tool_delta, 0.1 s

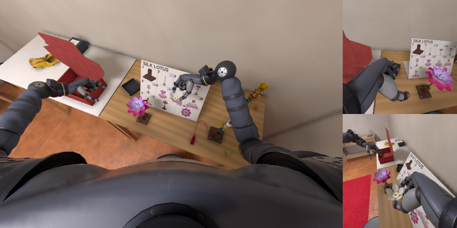R 30 503 325, -48 77 -42, -58 8 81, 23, tips 15 20 124, 15 73 125, 6 43 71, -10 41 64, -21 40 58. L -381 570 377, 69 71 -15, -22 0 -98, 46, tips 15 -5 124, 15 -88 125, 6 -44 74, -10 -40 66, -21 -39 59. Base. Head 0 66. Camera 806, 0 91 41, 100 0 0

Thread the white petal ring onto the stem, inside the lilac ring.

R521535535504498489498t500502500i500499500m500500501r500500501l500500500 L500500500500500500499t500500500i500500500m500500500l500500500 E501500
